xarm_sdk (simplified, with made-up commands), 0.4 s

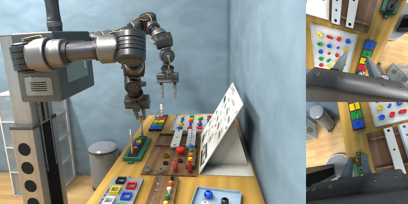R 383 81 128, 0 50 -86, 100 0 0, 23. L 493 278 182, 0 0 -100, -100 0 0, 54. Base. Camera 687 -1191 502, -18 96 -23, 98 17 -6
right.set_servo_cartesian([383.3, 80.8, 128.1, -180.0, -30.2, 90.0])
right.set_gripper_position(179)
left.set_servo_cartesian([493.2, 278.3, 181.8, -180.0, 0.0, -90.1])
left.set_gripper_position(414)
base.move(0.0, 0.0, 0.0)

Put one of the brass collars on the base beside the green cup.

right.set_servo_cartesian([383.3, 80.9, 63.5, -180.1, -30.2, 90.0])
right.set_gripper_position(0)
left.set_servo_cartesian([493.3, 278.2, 181.7, -180.0, 0.0, -90.1])
